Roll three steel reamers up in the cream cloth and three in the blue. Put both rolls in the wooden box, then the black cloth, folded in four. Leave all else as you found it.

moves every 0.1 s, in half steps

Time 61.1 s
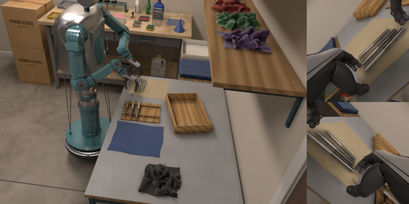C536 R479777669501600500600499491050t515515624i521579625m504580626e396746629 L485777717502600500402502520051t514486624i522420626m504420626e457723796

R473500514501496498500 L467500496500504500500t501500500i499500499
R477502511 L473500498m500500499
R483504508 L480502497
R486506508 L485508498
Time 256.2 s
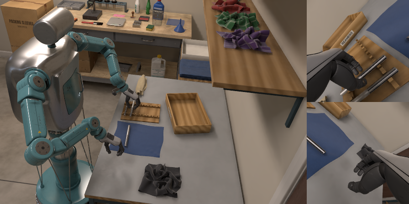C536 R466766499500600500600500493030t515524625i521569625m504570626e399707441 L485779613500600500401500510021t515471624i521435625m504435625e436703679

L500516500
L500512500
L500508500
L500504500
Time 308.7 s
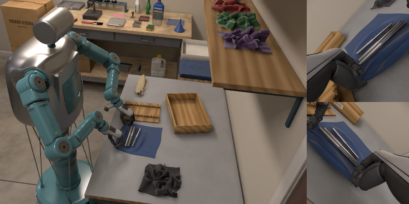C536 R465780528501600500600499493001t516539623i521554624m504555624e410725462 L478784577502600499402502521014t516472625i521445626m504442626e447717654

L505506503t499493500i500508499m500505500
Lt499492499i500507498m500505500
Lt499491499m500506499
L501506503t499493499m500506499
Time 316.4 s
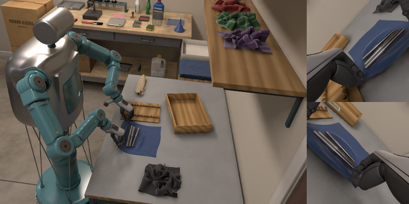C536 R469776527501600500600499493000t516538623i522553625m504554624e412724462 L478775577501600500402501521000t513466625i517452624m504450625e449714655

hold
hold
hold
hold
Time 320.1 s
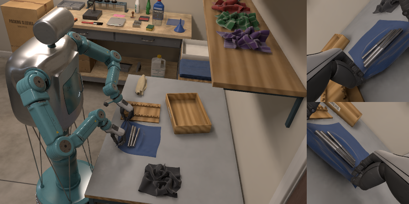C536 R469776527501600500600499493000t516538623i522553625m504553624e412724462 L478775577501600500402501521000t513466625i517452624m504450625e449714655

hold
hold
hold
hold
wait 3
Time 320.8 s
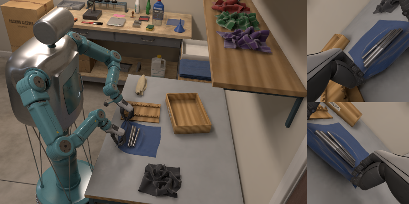C536 R469776527501600500600499493000t516538623i522553625m504553624e412724462 L478775577501600500402501521000t513466625i517452624m504450625e449714655

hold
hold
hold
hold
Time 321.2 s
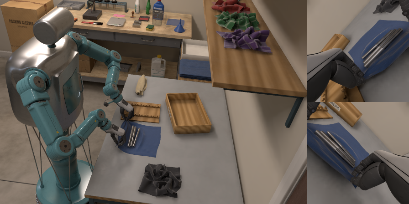C536 R469776527501600500600499493000t516538623i522553625m504553624e412724462 L478775577501600500402501521000t513466625i517452624m504450625e449714655

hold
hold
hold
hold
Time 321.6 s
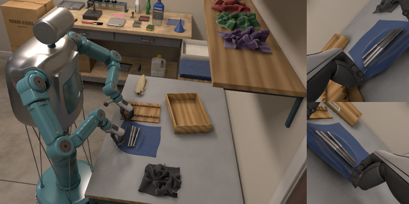C536 R469776527501600500600499493000t516538623i522553625m504553624e412724462 L478775577501600500402501521000t513466625i517452624m504450625e449714655

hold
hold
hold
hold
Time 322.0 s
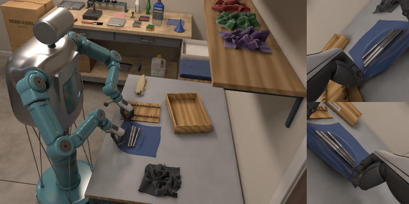C536 R469776527501600500600499493000t516538623i522553625m504553624e412724462 L478775577501600500402501521000t513466625i517452624m504450625e449714655

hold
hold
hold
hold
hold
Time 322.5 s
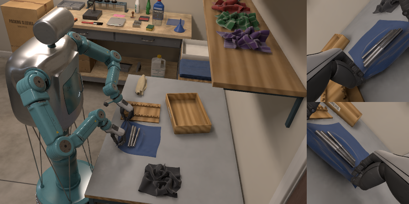C536 R469776527501600500600499493000t516538623i522553625m504553624e412724462 L478775577501600500402501521000t513466625i517452624m504450625e449714655

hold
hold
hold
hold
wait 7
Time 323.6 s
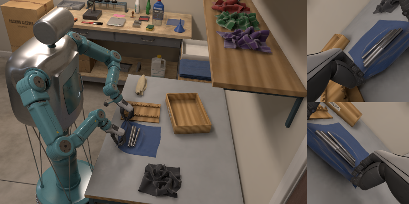C536 R469776527501600500600499493000t516538623i522553625m504553624e412724462 L478775577501600500402501521000t513466625i517452624m504450625e449714655

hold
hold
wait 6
R503496499 L502498501
R506492499e508492498 L506494499
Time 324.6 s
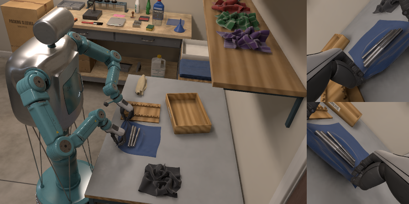C536 R469776527501600500600499493000t516538623i522553625m504553624e412724462 L478775577501600500402501521000t513466625i517452624m504450625e449714655

R511488497e513490498 L510490499
R515486498e512490500 L513486498
R520482498 L517482499
R521480497 L518480497
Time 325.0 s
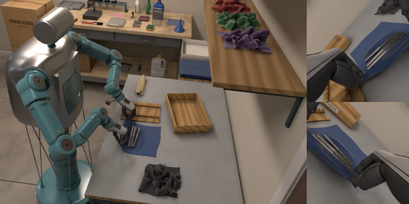C536 R472773527501600500600499493000t516538623i522553625m504553624e414721462 L481772577501600500402501521000t513466625i517452624m504450625e450712655

R521482497 L517482499
R518482497 L515484498
R515484498 L515484498
R515484498 L514486497
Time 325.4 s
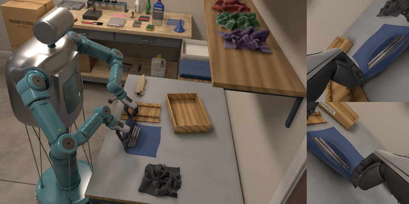C536 R477769526501600500600499493000t516538623i522553625m504553624e417720462 L485768576501600500402501521000t513466625i517452624m504450625e452710655

R515486498 L513486498
R517486496 L514486500
R515486498 L514486500
R514488497 L513486498
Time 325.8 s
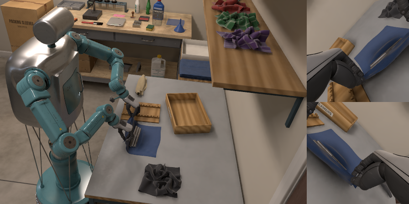C536 R480766526501600500600499493000t516538623i522553625m504553624e418718463 L487766576501600500402501521000t513466625i517452624m504450625e453709654

R511490497 L513488498
R511490497 L510490499
R510490499 L510490499
R510490499 L510490499
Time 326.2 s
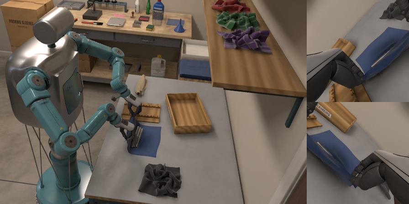C536 R482764525501600500600499493000t516538623i522553625m504553624e420717463 L490763576501600500402501521000t513466625i517452624m504450625e454708654

R508492498 L508492498
R508492498 L507492500
R507494500 L507492500
R506494499 L507494500
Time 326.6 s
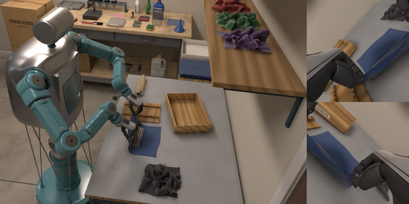C536 R484762525501600500600499493000t516538623i522553625m504553624e421717463 L491762575501600500402501521000t513466625i517452624m504450625e455707654

R504496498 L504496500
R503496499
hold
hold
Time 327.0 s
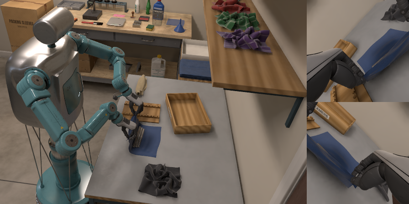C536 R484762525501600500600499493000t516538623i522553625m504553624e421716463 L492761575501600500402501521000t513466625i517452624m504450625e455706653

L500500500
hold
hold
hold
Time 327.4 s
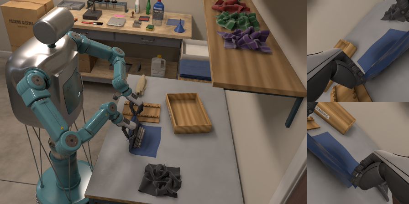C536 R484762525501600500600499493000t516538623i522553625m504553624e421716463 L492761575501600500402501521000t513466625i517452624m504450625e455706653

hold
hold
hold
Rt501513496
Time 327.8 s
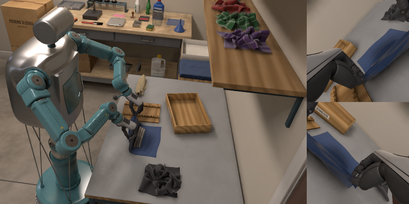C536 R484762525501600500600499493000t516538623i522553625m504553624e421716463 L492761575501600500402501521000t513466625i517452624m504450625e455706653

hold
hold
hold
Rm501496498
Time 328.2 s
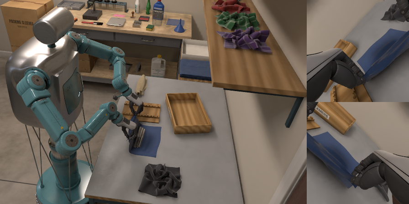C536 R484762525501600500600499493000t516539624i522553625m504553624e421716463 L492761575501600500402501521000t513466625i517452624m504450625e455706653

hold
hold
hold
hold
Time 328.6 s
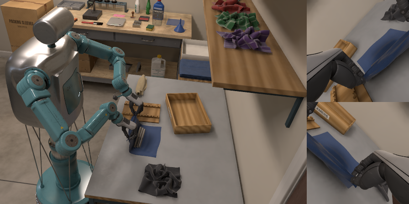C536 R484762525501600500600499493000t516539624i522553625m504553624e421716463 L492761575501600500402501521000t513466625i517452624m504450625e455706653

hold
hold
hold
hold
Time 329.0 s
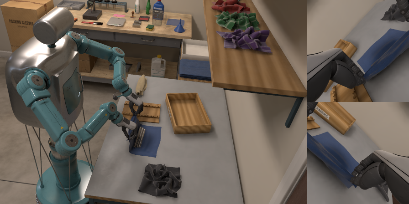C536 R484762525501600500600499493000t516539624i522553625m504553624e421716463 L492761575501600500402501521000t513466625i517452624m504450625e455706653

hold
R501498498
R503496499
R503494499
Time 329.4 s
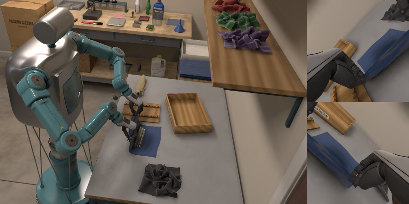C536 R485761525501600500600499493000t516539624i522553625m504553624e421716463 L492761575501600500402501521000t513466625i517452624m504450625e455706653

R503492499
R503492499
R503494499 L497502501
R497498501
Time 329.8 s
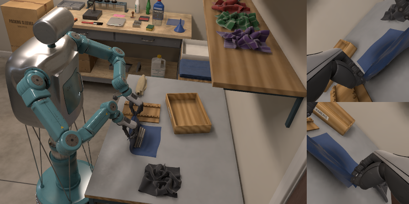C536 R485760525501600500600499493000t516539624i522553625m504553624e422716463 L492762575501600500402501521000t513466625i517452624m504450625e455707653

R493502500 L494504501
R487508502 L489506503
R483512501 L485508502
R479514503e493502496 L482508503
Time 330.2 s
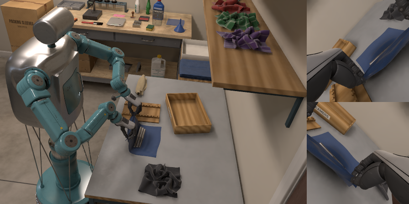C536 R482762525501600500600499493000t516539624i522553625m504553624e421717463 L489763576501600500402501521000t513466625i517452624m504450625e454707654

R477516502 L482508503
R477516502 L482510503
R479516503 L482512503e498502503
R482516503 L482512503
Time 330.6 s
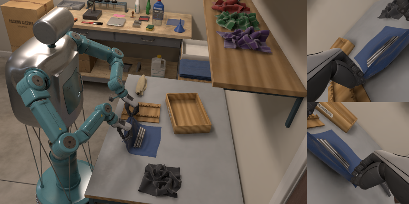C536 R478765526501600500600499493000t516539624i522553625m504553624e419718462 L485765576502600500402502521000t513466625i517452624m504450625e453709655

R482516503 L485512502
R482516503 L482516503
R483518501 L482518503
R485520502 L482520503
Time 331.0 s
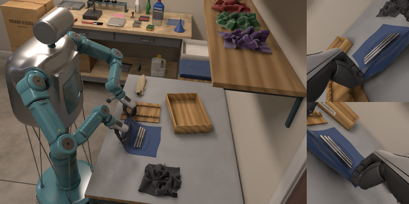C536 R474769526501600500600499493000t516539624i522553625m504553624e416720462 L482769577502600500402502521000t513466625i517452624m504450625e451710655

R485520502 L482522503
R485520502 L485520502
R485520502 L487520502
R486522503 L487522502
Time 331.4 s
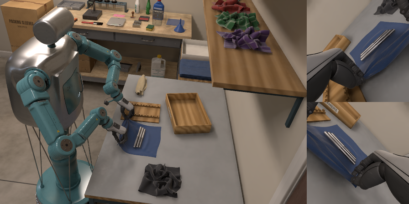C536 R471773527501600500600499493000t516539624i522553625m504553624e414722462 L478773577502600500402502521000t513466625i517452624m504450625e449713656

R487524502 L487524502
R487524502 L489526503
R487524502 L490526501
R489524503 L492524502
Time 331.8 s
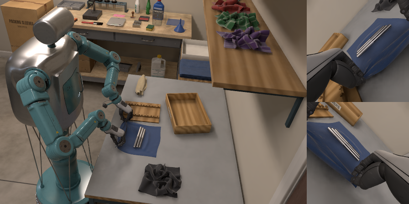C536 R468778527501600500600499493000t516539624i522553625m504553624e411724462 L476779578501600500402501521000t513466625i517452624m504450625e447716655

R493522500e497504501 L492520502
R496518500e500502500 L494518501e498502499
R496516500 L497516501
R497512501 L498512499
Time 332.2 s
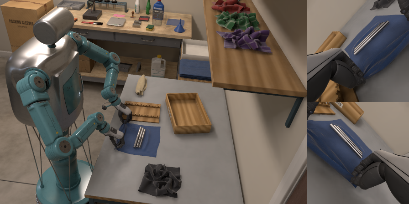C536 R467782527501600500600499493000t516539624i522553625m504553624e410725463 L475782578501600500402502521000t513466625i517452624m504450625e447717655

R497508501 L497508501
hold
R500502500
L500502500
hold
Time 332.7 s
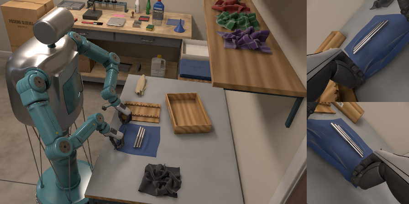C536 R467783527501600500600499493000t516539624i522553625m504553624e410725463 L475783578501600500402502521000t513466625i517452624m504450625e446717655

Lt503481494m501503498
Rt500505498i499498499m500502500 Lt503489496i503505498m500496500
Rt499490500i499512500m500514501 Lt502505499i503488502m500484501
Rt499480501i500521501m500519501 Lt502515500i502475502m500479501
Rt499479501i500521500 Lt501518500i501476501m500484500
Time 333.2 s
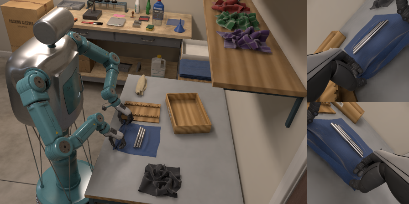C536 R467783527501600500600499493028t515526624i521569626m504568625e410725463 L475783578501600500402501521026t515474624i520435627m504433626e446717655

Rm500511500 L500500500t500513500i501482499m500487500
Lt500505500i501492499m500493500
Ri500501500
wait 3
R497500501 L498500499
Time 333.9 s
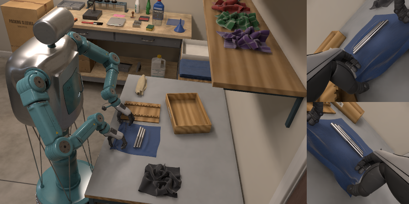C536 R467783527501600500600499493044t515517624i521576625m504576625e410725463 L475783578501600500402501521044t515483624i521423625m504424625e446717655

L497500501
hold
R498500499
R500498500 L500496500
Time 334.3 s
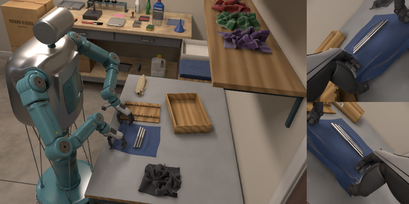C536 R466783527501600500600499493044t515517624i521576625m504576625e410725463 L474783578501600500402501521044t515483624i521423625m504424625e446717655

R500494500 L500492500
R502488501 L500488500
R500484500 L503486499
R503482499 L503484499
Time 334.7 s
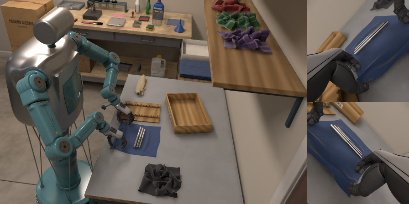C536 R467781527501600500600499493044t515517624i521576625m504576625e410725462 L475781578502600500402502521044t515483624i521423625m504424625e447717655

R503484499 L503482499
R508484498 L508484498
R515484498 L514484497
R524484499 L524484496
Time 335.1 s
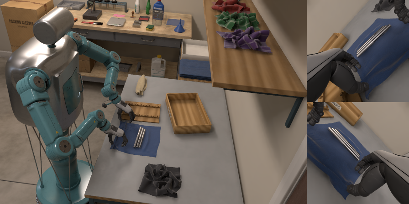C536 R468777527501600500600499493044t515517624i521576625m504576625e412724462 L476777578502600500402502521044t515483624i521423625m504424625e448715655

R533484497 L532484494
R538482495499500502500 L540482492e520482491
R545482495 L544482490501500503500
R548486495e529482506 L549486490
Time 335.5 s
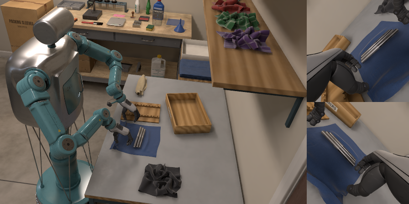C536 R476774526501600500600499493044t515517624i521576625m504576625e416722463 L484774576501600500402501521044t515483624i521423625m504424625e451712653

R549488493502500501500 L549488490
R549490493 L549490490
R548494495 L547494489
R550500496 L549500490
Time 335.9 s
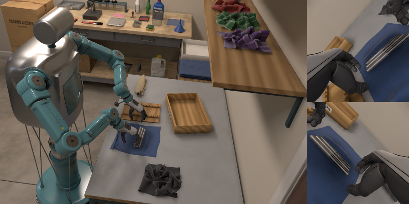C536 R485772525500600500600500493044t515517624i521576625m504576625e421719465 L493772574500600500402500521044t515483624i521423625m504424625e455710650

R553504495 L550504491
R555508494 L556510490e513490475
R558512494 L560512487
R561516493 L561516489
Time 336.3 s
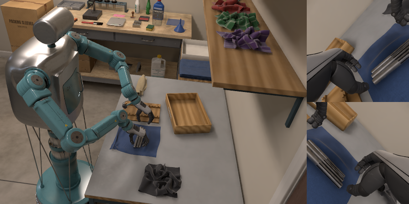C536 R497773524500600500600500493044t515517624i521576625m504576625e426717470 L505773572500600500402500521044t515483624i521423625m504424625e457708644

R561518493 L561518489
R561516493 L560518487
R557518495 L555516487
R548518495498500499500 L550516488
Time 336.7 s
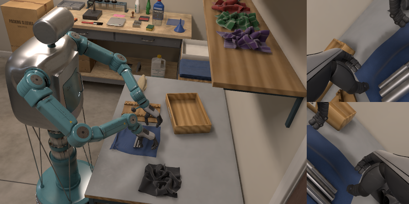C536 R511777522500600500600501493044t515517624i521576625m504576625e431716477 L519777569500600500402500521044t515483624i521423625m504424625e459709635

R541514495 L540514492
R531510496 L529510495
R520506498 L519506495
hold
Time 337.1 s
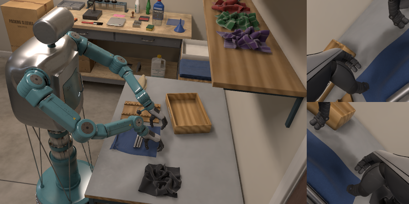C536 R518780522500600500600500493044t515517624i521576625m504576625e435715483 L526780567500600500402500521044t515483624i521423625m504424625e460709629

L503502499
R500500500
hold
hold
R500502500
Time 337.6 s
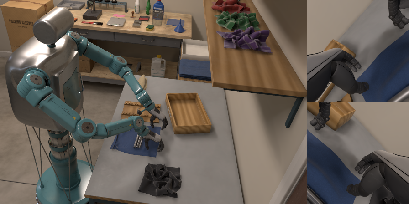C536 R518780522500600500600500493044t515517624i521576625m504576625e435715483 L526780567500600500402500521044t515483624i521423625m504424625e460709628

R500504500 L500504500
R500508500e504496500 L500508500
R502510501 L497510501
R501512498 L497512501
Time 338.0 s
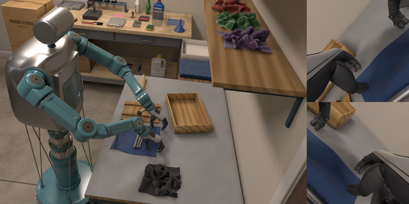C536 R519781522500600500600500493044t515517624i521576625m504576625e435715484 L526781567500600500402500521044t515483624i521423625m504424625e460710628

R500514500 L497512501
R500512500 L498512499
R502510501 L500512500
R501508498 L500508500
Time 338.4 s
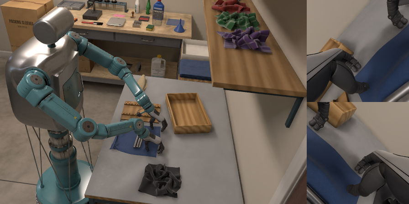C536 R519784522500600500600500493044t515517624i521576625m504576625e435715485 L526784567500600500402500521044t515483624i521423625m504424625e459711627

R500506500 L500504500
Rt500501500
L500504500
Le504494500
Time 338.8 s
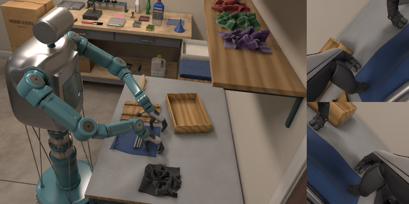C536 R519784522500600500600500493044t515517624i521576625m504576625e435715485 L525784567500600500402500521044t515483624i521423625m504424625e459711627

hold
Rt501501500 Li500501500
Rt501503500i500498500m500497500 Lt500496500i500503500m500503500
R498504499t501505500i500496500m500495500 L497504501t500494500i500505500m500505500
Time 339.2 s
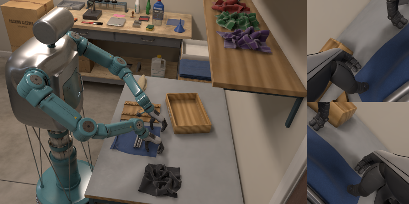C536 R519784522500600500600500493042t515517624i521575625m504575625e435716485 L525784567500600500402500521042t515482624i521425625m504425625e460710627

R496504500i500496500 L494504501i500505500m500505500
R494506499t500504500i500496500m500495500 L493504503t500495500i500505500m500505500
R494506499t500504500i500496500m500495500 L493504503t500496500i500505500m500505500
R494506499t500504500i500496500m500495500 L493504503t500496500i500505500m500505500
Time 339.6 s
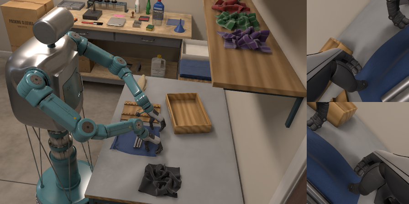C536 R518784522500600500600500493032t515522624i521570625m504568625e435716484 L524784567500600500402500521029t515476624i521431626m504432625e459710628

R492506497i500496500m500495500 L493504503t500496500i500505500m500505500
R491506499t500503500i500496500m500495500 L493504503t500496500i500506500m500505500
R493506500t500503500i500496500m500495500 L494504501501500503500t500496500i500506500m500505500
R493504500501500503500t500503500i500496500m500495500 L493504503t500496500i500506500m500505500
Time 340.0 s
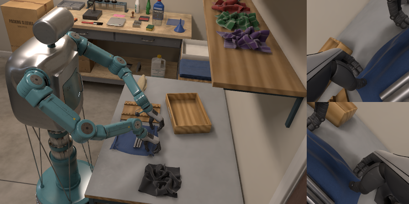C536 R516784522500600500600500493021t515527624i521565625m504562625e434716483 L523784568499600500402499521018t515471624i521438626m504438626e459710629

R492504497i500496500m500495500 L493504503t500496500i500506500m500506500
R492506497t500503501i500496500m500495500 L493504503t500496500i500506500m500506500
R491506499i500496500m500495500 L493506503t500495500i500507500m500506500
R491506499t500504500i500495500m500495500 L492506502t500495500i500507500m500506500
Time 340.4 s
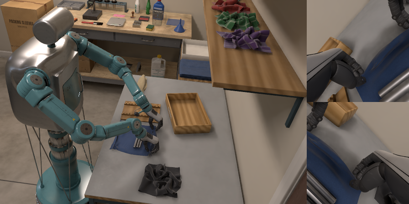C536 R515784522499600500600501493011t515532624i521560625m504556625e433717482 L522784568500600500402500521006t515466625i521444626m504445626e459710630

R491506499t500504500i500495500m500495500 L492506502t500495500i500508499m500506500
Rt500504500i500495500m500495500 L493506503t500495500i500508498m500506499
Ri500495500m500495500 Lt500494499m500506499
Rt500504500i500495500m500495500 Li499505498m500503498
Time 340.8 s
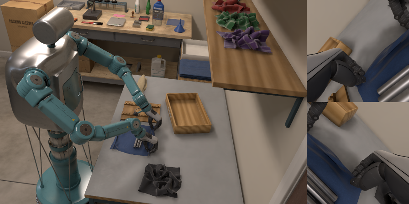C536 R514784522499600500600501493002t515535624i521555626m504550626e433717482 L521784568500600500402500521000t516465625i522450626m504449626e459711631

Rt500505500i500494500m500495500 Lt500488496i498509496m501505497
Ri500494499 Lt501482494i498513495m501507497
Rt500502500m500498499 Lt501481493i498514494m501508496
Rt501509498i499494498m500496498
